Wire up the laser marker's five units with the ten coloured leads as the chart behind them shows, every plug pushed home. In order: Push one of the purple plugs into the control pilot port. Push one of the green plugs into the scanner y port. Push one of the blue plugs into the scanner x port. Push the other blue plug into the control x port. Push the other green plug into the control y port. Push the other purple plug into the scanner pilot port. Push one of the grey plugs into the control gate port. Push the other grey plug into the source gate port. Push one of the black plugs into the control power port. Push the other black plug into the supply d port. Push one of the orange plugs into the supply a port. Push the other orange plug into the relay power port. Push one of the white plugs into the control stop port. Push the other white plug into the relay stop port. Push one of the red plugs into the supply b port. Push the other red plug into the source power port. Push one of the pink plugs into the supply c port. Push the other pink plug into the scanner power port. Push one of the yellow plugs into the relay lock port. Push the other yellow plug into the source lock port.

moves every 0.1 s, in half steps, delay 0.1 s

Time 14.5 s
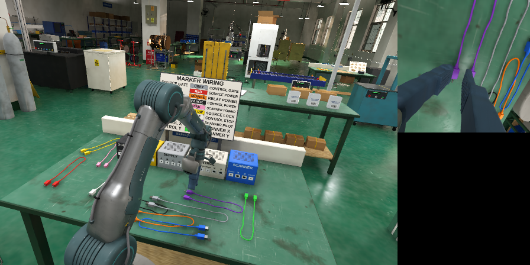C524 R506662448492596474475472407021e478544395

R499526498
R498518501
R498512501
R498506501
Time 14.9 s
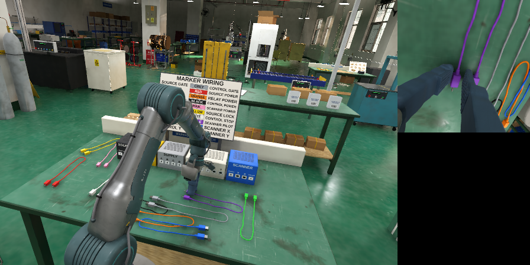C524 R506668448492596473475472407021e479546398

R500502500
hold
hold
R497498499499500498479
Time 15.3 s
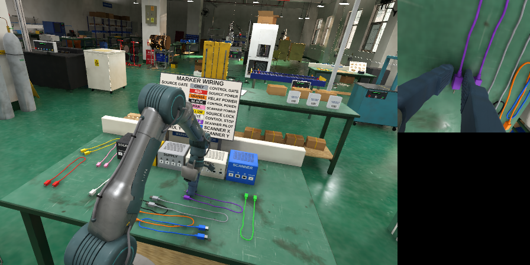C524 R506668448492596474475473407021e479546398

hold
hold
R499498498
hold
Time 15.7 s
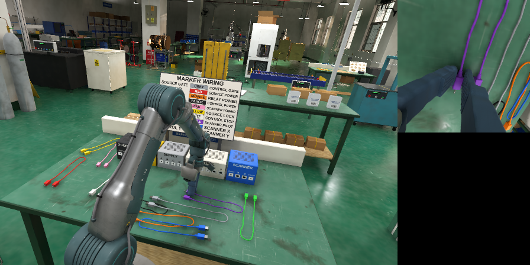C524 R506669448493596473475472407014e479546398

hold
R499476498
R500454500500506500500
R502442506502532499500
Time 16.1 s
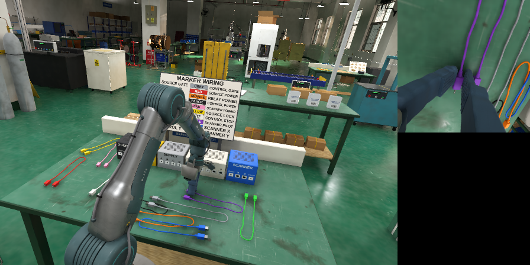C524 R507664449493596474473473408014e479544396

R506446513502562499500
R511456521503580501500
R515466526501586502500
R518476529500586500500
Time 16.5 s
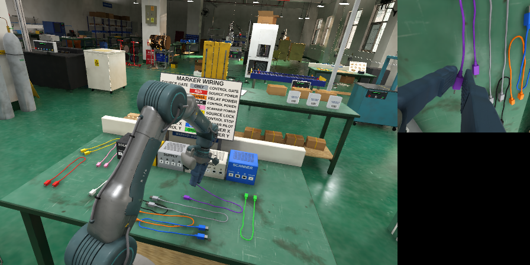C524 R509655453481596482430474434014e482543393

R522482533501586499500
R523488534502588497500
R525494537502586496500
R528504542500580498500
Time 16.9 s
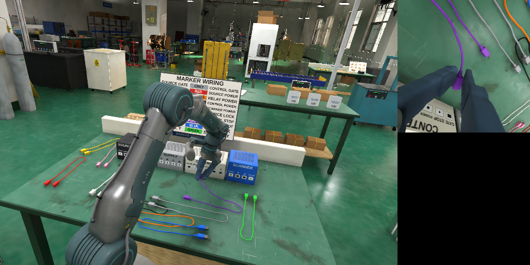C524 R514653460476597496404475488014e485544392

R530514547502568498500
R520526543502542498500
R510532535
R504526528
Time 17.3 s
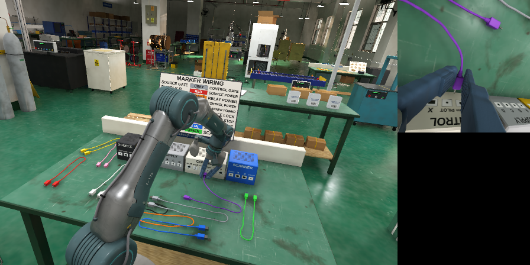C524 R519658469476597504405476520014e489548396

R504512524
R501500514
hold
hold
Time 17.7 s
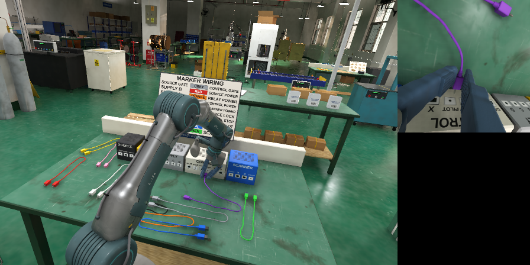C524 R520660473477597505405476520014e490551399

hold
R500498500
R501498504
R501498506
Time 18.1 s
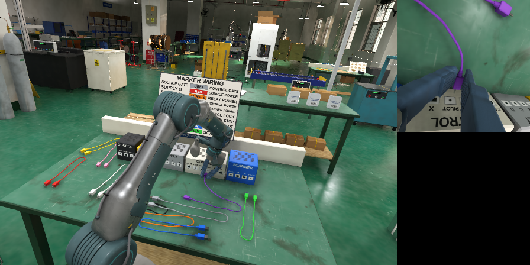C524 R520660473477597505405476520014e490551399

R501498506
R504496507
R504496507
R502498508
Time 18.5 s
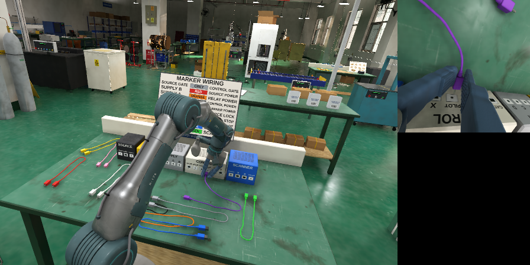C524 R521660475477597505405476519014e491553401

R499498506
R500498508
R500496508
R500496508
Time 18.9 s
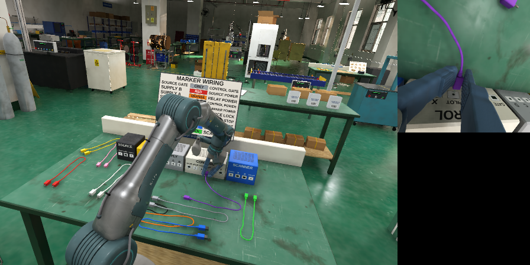C524 R522661477477597505405476519014e491554402

R500496510
R500498510
R501496512
R501496512
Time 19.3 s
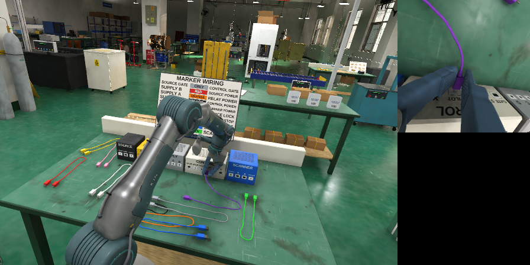C524 R522661479477597504405476520013e491555403

R501496512
R501496514
R502498516
hold
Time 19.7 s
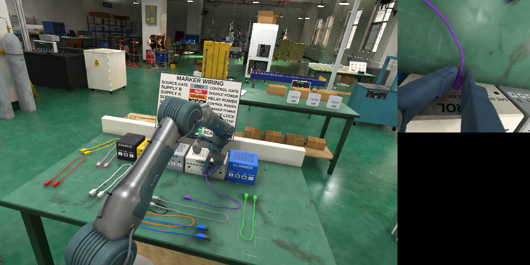C524 R522661481477597504405476520013e492557405

R499498504
R498498500
R497496495
R496496493
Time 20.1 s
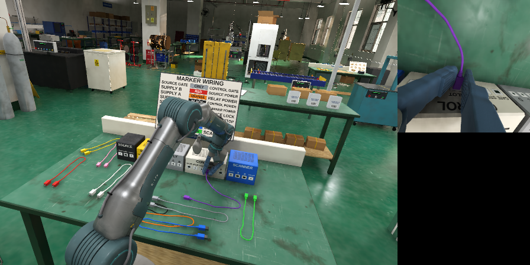C524 R522661481477597505405476520013e492556404

hold
R496496493500500502500
hold
hold
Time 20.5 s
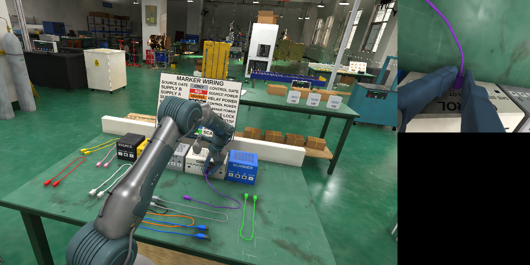C524 R522661481476597506405476520013e492556404

R498496499
R499496502500500500510
R499496502500500500504
hold
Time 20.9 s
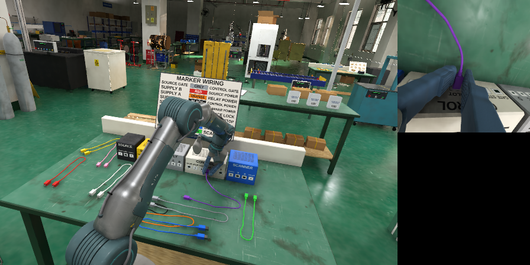C524 R522660481476597505405476520024e492556404

R497498497
R496492493
R496482493
R498468490500500500503
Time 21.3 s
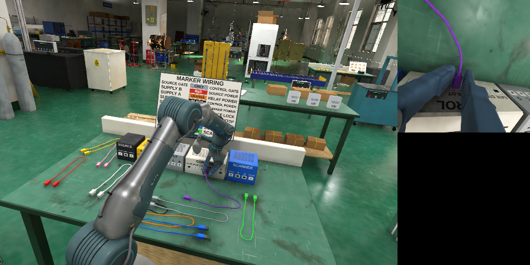C524 R522659481476597505405476520018e491556403

R504450483
R515438470
R550444451
R584460439500502502500
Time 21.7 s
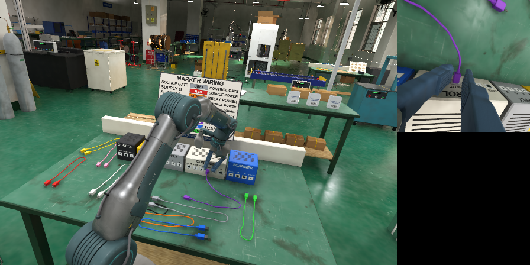C524 R527648475476597505405476520021e492551398

R608478435500504502500
R614490435500504502500
R614498436499504502500
R614502437499504502500
